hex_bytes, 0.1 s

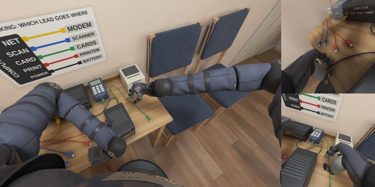R -38 524 338, -38 91 -17, -41 0 91, 20, tips 15 29 124, 24 64 125, 7 65 126, -10 40 66, -21 39 60. L -200 668 115, -3 99 13, 97 0 23, 16, tips 15 -31 124, 23 -62 125, 6 -63 125, -10 -40 67, -21 -39 59. Base. Head 9 54. Camera 685, 0 81 58, 100 0 0

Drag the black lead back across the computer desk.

800800800800800800C98800800800800800800800800800800800800800800800800800800800800800D3C8008008008008008008008008008008017F1800800800800800800800800
